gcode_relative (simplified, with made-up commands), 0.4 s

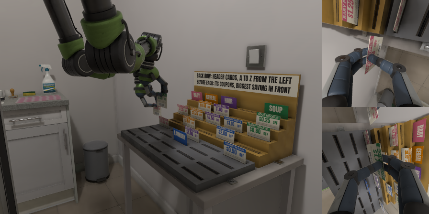R 502 181 166, 53 15 -83, 85 -10 53, 0, tips 0 6 136, 12 18 147, -12 18 147. L 570 345 82, 53 -15 -84, -85 -9 -52, 0, tips 0 -7 136, 12 -18 147, -12 -18 147. Base. Camera 23 -637 305, 50 84 -20, 86 -51 -1

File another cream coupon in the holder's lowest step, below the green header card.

T1 G91 G1 X25.5 Y-87.5 Z30.5 A-0.2 B-3.9 C-0.7 S0.0
T2 G91 G1 X9.2 Y-21.9 Z1.3
